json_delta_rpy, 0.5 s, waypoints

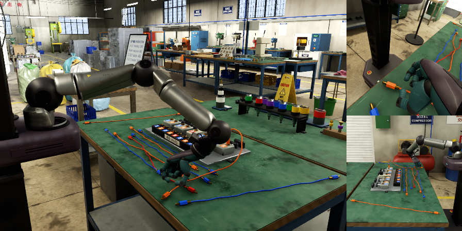R 369 -304 29, -38 -14 -91, -34 94 0, 10, tips 17 29 106, 18 64 107, 6 43 74, -10 41 66, -21 39 59. Base. Camera -91 -1014 510, 53 80 -27, 84 -55 0

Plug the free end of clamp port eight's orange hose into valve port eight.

{"arm": {"position": {"x": -15.2, "y": -4.1, "z": -34.5}, "rotation": {"roll": -0.3, "pitch": 0.0, "yaw": 1.4}, "thumb": {"thumb_x": 0.0, "thumb_y": 0.1, "thumb_z": 0.0}, "index": {"index_x": 0.0, "index_y": 0.4, "index_z": 0.2}, "middle": {"middle_x": 0.0, "middle_y": 0.1, "middle_z": 0.2}, "ring": {"ring_x": 0.0, "ring_y": -0.4, "ring_z": 0.2}, "little": {"little_x": 0.2, "little_y": -0.1, "little_z": -0.7}}, "base": {"forward": -0.1, "left": -0.1, "turn_left": 0.0}}
